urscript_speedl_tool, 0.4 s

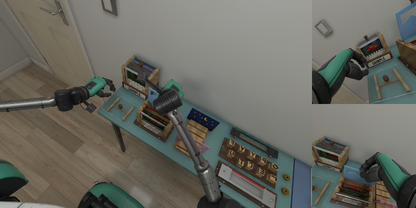R 74 505 371, -20 94 29, 60 -12 79, 0, tips 15 40 124, 23 52 126, 5 53 125, -10 43 56, -22 41 51. L -166 598 442, 35 88 32, -40 45 -80, 10, tips 15 -34 124, 24 -59 125, 6 -59 125, -10 -40 66, -21 -39 60. Base. Camera 726, 7 84 54, 100 -9 0

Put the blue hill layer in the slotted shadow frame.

speedl(in_tool([-0.009, 0.000, 0.024, 0.00, 0.00, 0.00]), a=5) # right
rq_move(255) # right
set_thumb([0.000, 0.000, 0.000]) # right
set_index([0.000, 0.000, 0.000]) # right
set_middle([0.000, 0.000, 0.000]) # right
set_ring([0.000, 0.000, 0.000]) # right
set_little([0.000, 0.000, 0.000]) # right
speedl(in_tool([0.000, 0.000, 0.000, 0.00, 0.00, 0.00]), a=5) # left
rq_move(229) # left
set_thumb([0.000, 0.000, 0.000]) # left
set_index([0.000, 0.000, 0.000]) # left
set_middle([0.000, 0.000, 0.000]) # left
set_ring([0.000, 0.000, 0.000]) # left
set_little([0.000, 0.000, 0.000]) # left
set_base([0.000, 0.000, 0.000])
